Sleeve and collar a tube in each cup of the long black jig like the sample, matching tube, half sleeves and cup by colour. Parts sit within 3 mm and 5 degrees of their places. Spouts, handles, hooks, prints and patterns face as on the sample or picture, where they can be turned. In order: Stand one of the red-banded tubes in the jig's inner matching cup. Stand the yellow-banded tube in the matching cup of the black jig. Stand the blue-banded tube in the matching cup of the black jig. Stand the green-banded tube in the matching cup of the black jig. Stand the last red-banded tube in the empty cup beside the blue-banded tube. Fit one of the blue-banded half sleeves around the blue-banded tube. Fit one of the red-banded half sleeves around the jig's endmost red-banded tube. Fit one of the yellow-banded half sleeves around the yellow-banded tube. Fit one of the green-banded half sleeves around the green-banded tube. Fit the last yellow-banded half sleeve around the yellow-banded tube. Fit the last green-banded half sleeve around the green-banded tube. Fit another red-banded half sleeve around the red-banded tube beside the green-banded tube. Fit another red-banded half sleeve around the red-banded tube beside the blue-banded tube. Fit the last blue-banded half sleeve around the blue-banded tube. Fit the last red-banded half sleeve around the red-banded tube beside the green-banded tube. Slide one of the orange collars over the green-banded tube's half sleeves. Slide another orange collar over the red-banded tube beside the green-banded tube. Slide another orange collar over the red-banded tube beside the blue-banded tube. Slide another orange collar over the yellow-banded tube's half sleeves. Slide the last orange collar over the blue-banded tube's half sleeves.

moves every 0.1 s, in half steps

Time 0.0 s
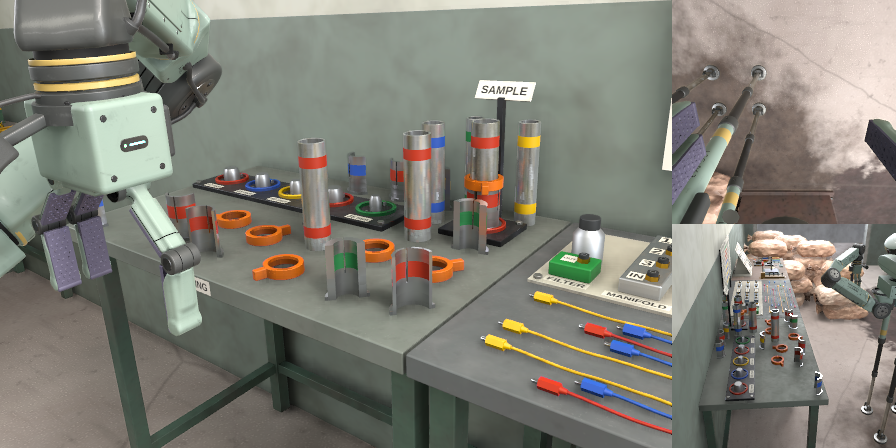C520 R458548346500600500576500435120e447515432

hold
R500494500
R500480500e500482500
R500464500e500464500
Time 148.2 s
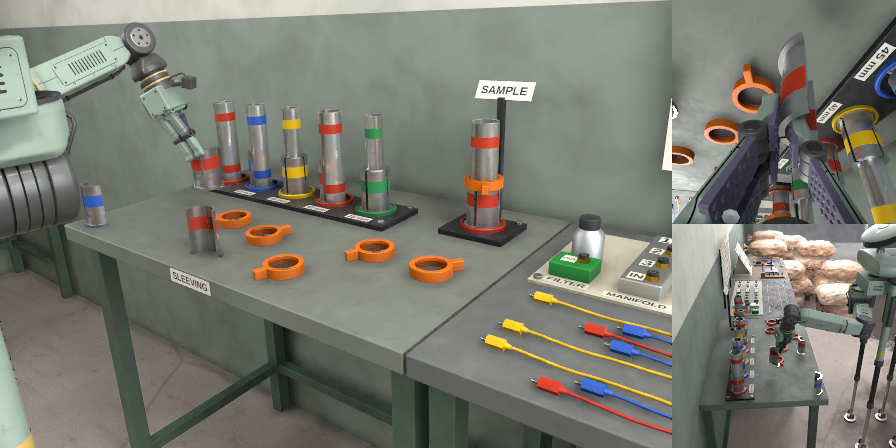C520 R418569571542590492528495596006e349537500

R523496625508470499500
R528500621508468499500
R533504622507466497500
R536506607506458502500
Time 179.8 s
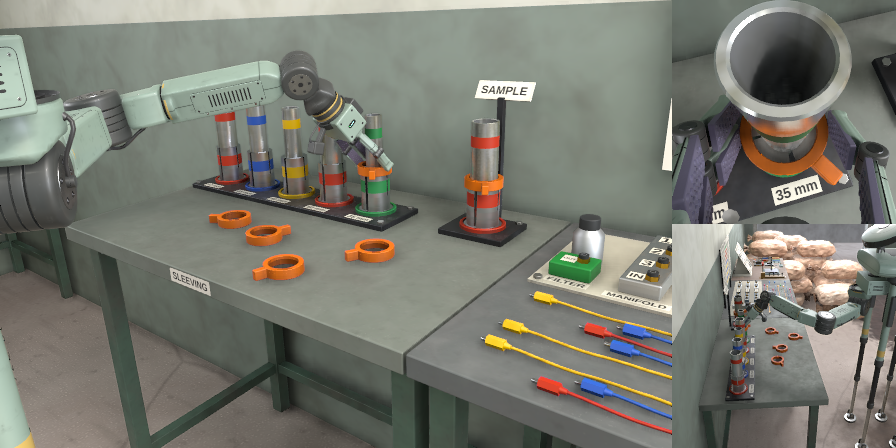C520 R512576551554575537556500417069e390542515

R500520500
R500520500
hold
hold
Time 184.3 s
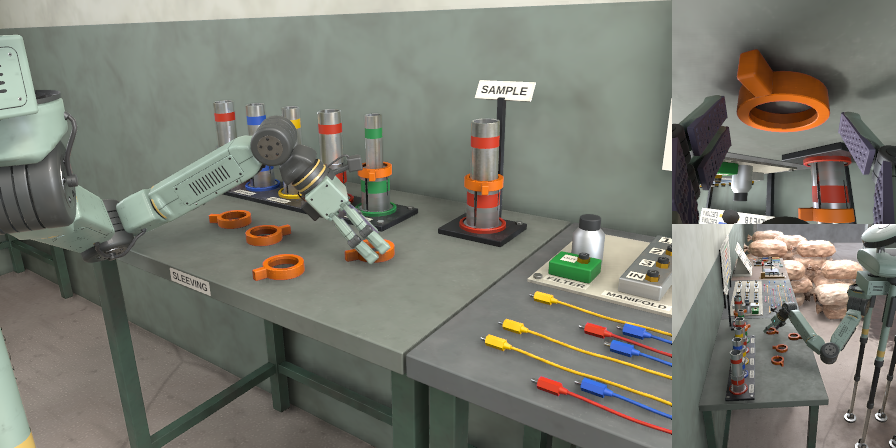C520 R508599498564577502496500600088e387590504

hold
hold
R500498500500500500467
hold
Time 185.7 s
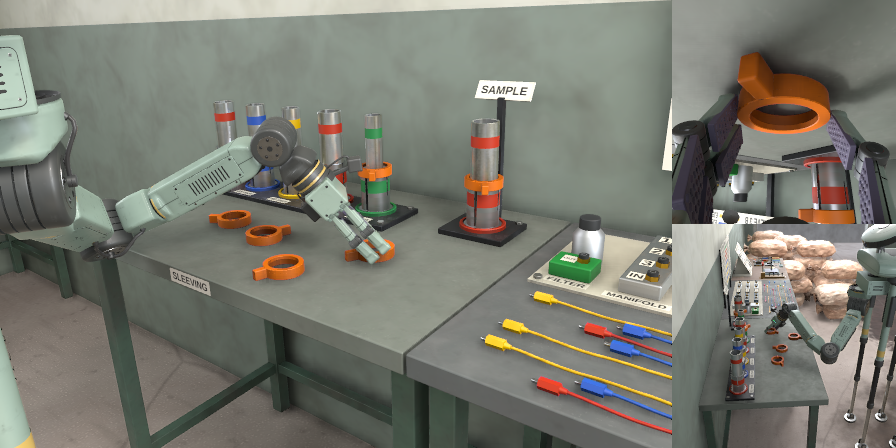C520 R508599498564576502496500600069e387589504

Re480444525
Re478432526
Re481430523
Re482428522
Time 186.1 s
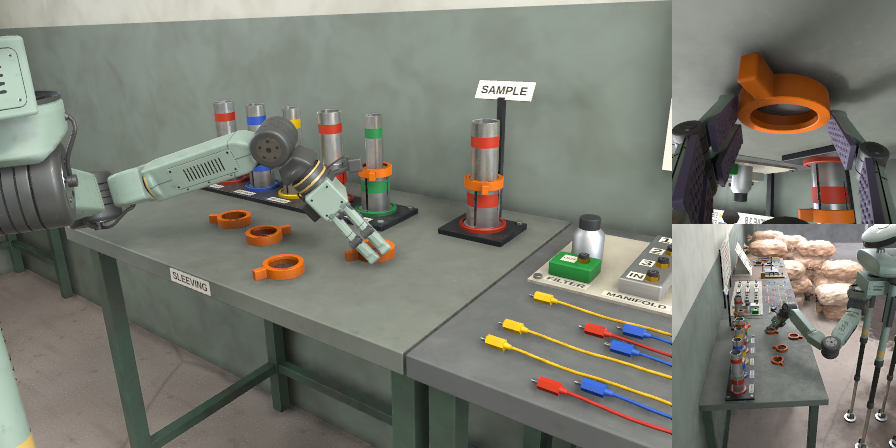C520 R508599498564576502496500600069e383576509

Re487444515
hold
hold
R500482503
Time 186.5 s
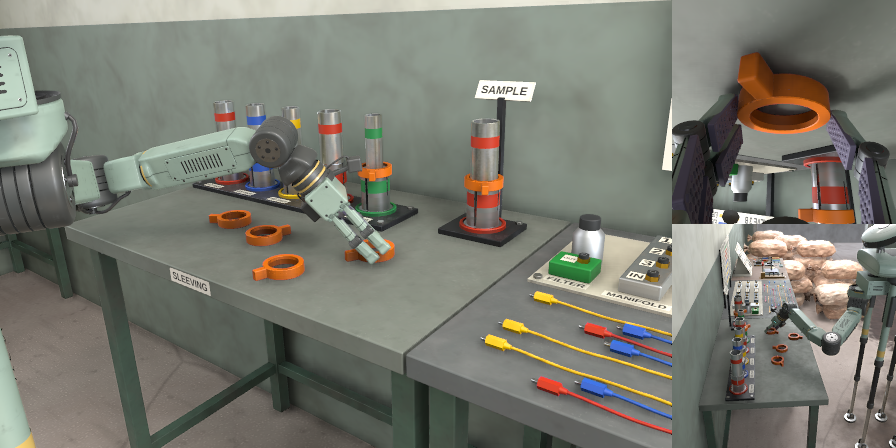C520 R508599498564577502496500600069e381569511

R499458509502498501500
R492428529502488501500
R485408548500478500500
R481402568501470498500
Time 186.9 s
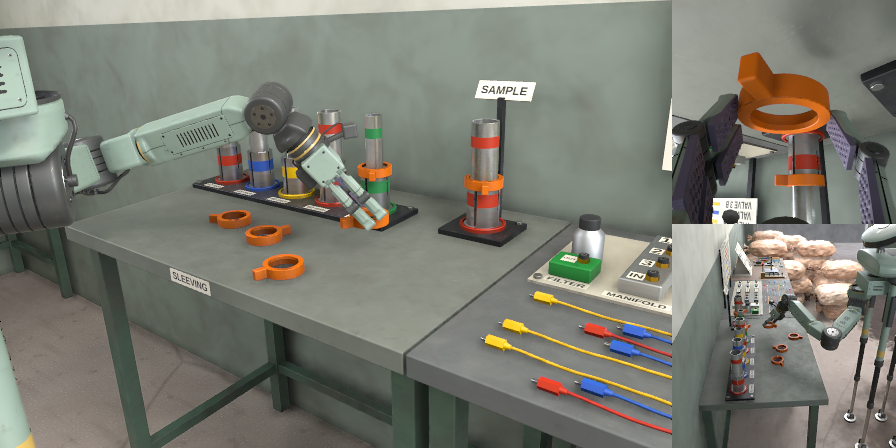C520 R506583505563577509486500599069e381561513

R477404580501466498500
R474404590501462498500
R473410592500460500500
R475414593500458500500
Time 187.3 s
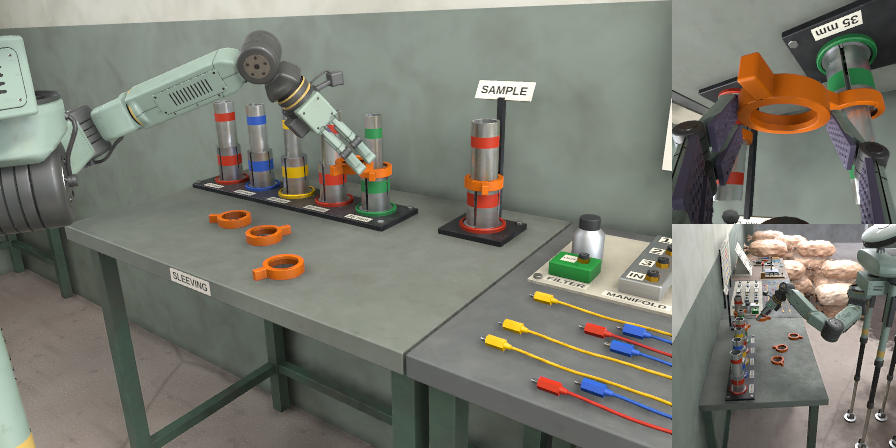C520 R501563524559577526459500591069e380549513

R474416595503458500500
R475418600503458500500
R473422602501458498500
R474432607501458498500
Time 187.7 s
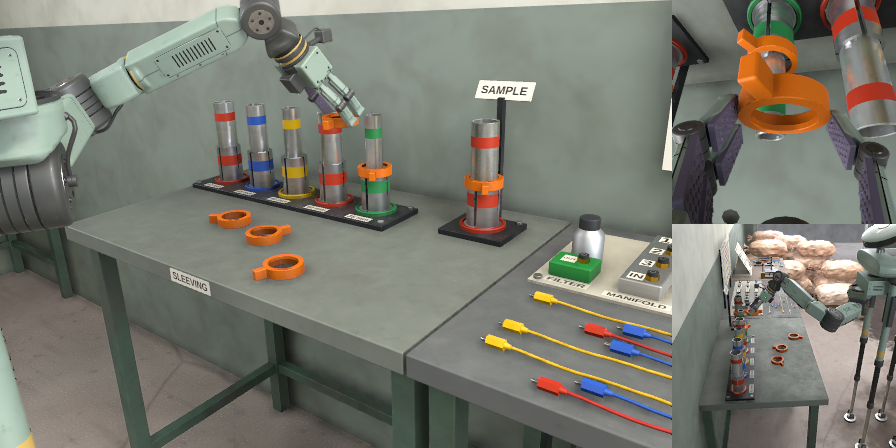C520 R495547545548576543433500575069e382536513

R476444608501458498500
R479464608500458500500
R481488598500462500500
R486512567502476501500
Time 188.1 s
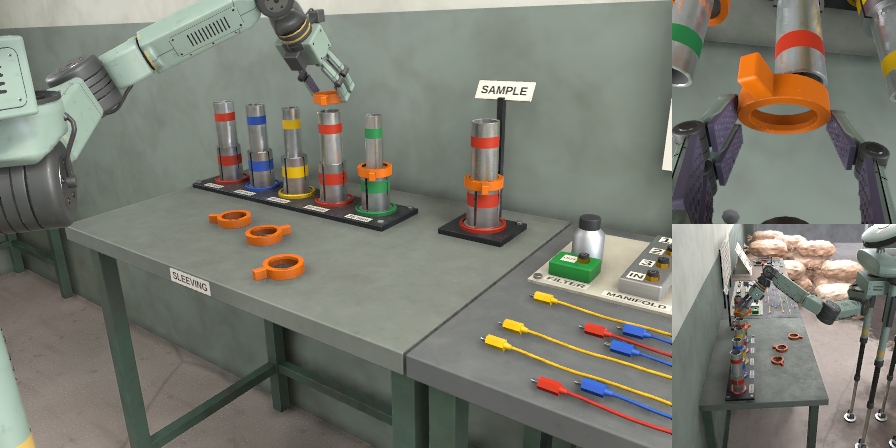C520 R491541566535577554415501553069e388528513

R492524539502486501500
R497520515
R501510506500498500500
R500502500
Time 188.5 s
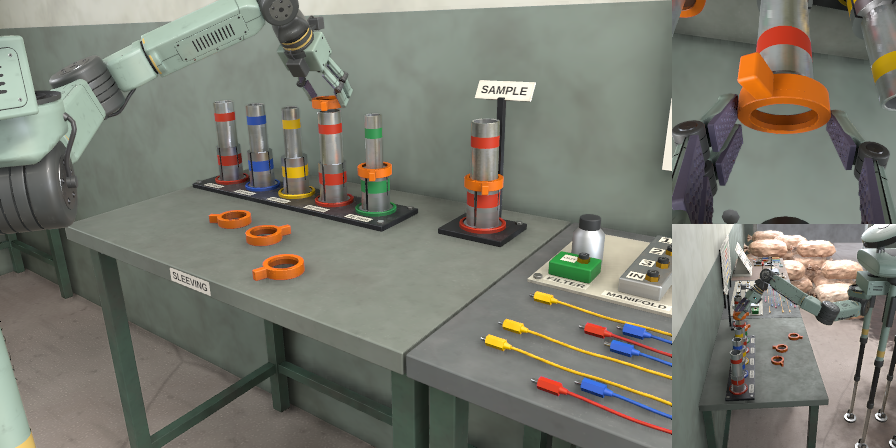C520 R490544570532576556413500550069e389529513

hold
R500502500
R500508500501500498500
R500514500501498498500
R500520500
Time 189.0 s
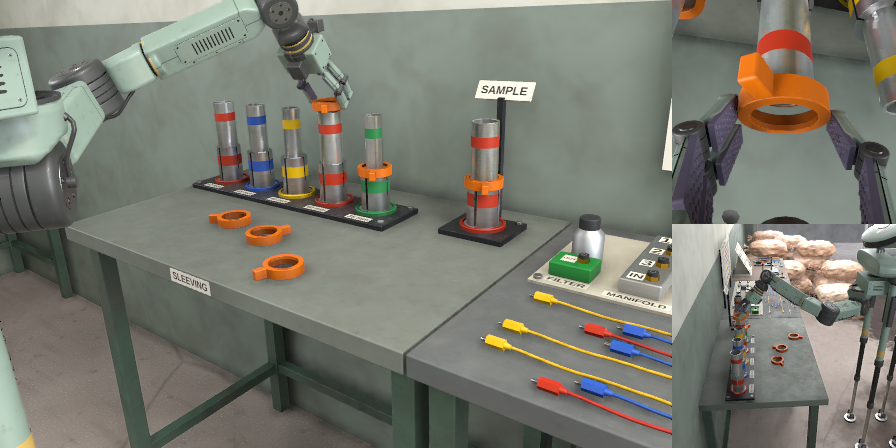C520 R490545570532576556413501549069e388530513

R501524498
R501526498
R500528500
R500536500
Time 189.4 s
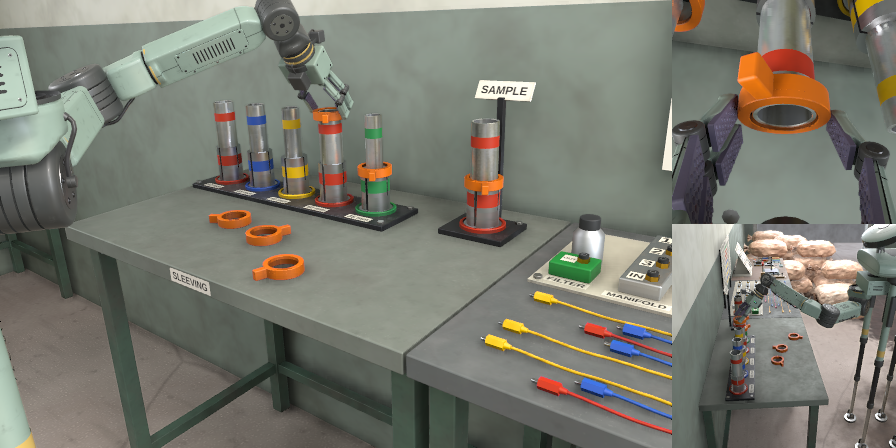C520 R490551570532576556413500549069e387532514

R500548500
R500558500
R500562500
R500564500
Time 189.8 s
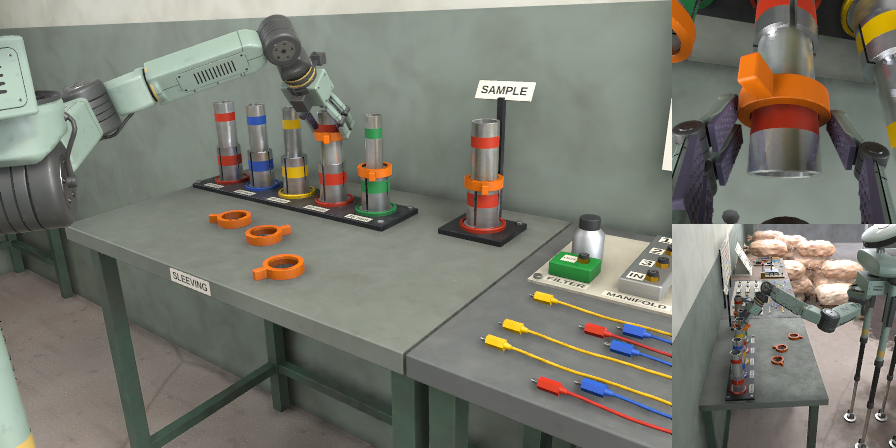C520 R491562570532576556413501549069e386538514

R500562500
R500548500
R498532499
R498522499
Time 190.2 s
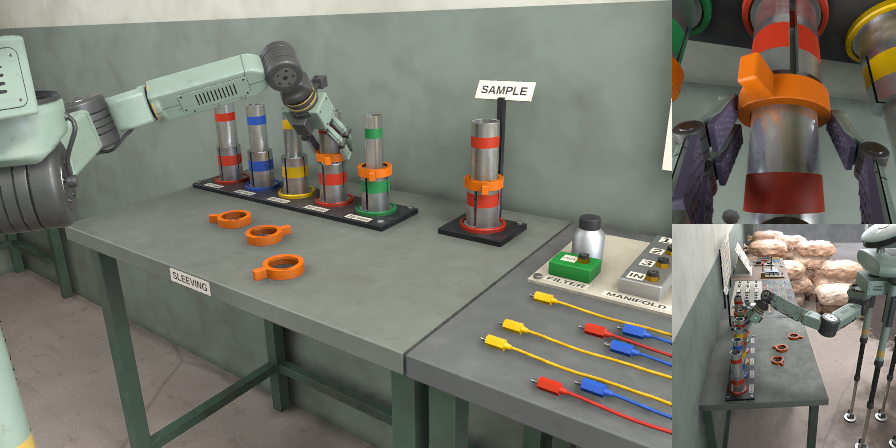C520 R490572570532576556413501549069e384544514

R500516500
R500510500
R500514500
R500518500
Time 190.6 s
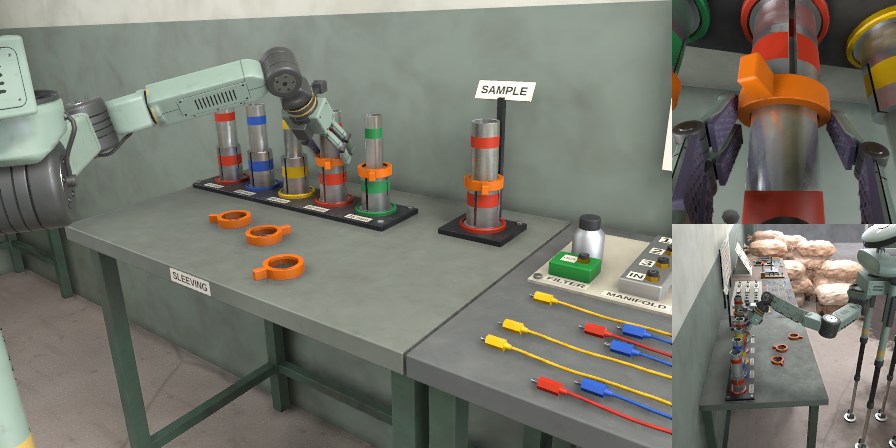C520 R490574570533575557413501549070e384545514

R500520500
R500524500
R500526500
R500526500
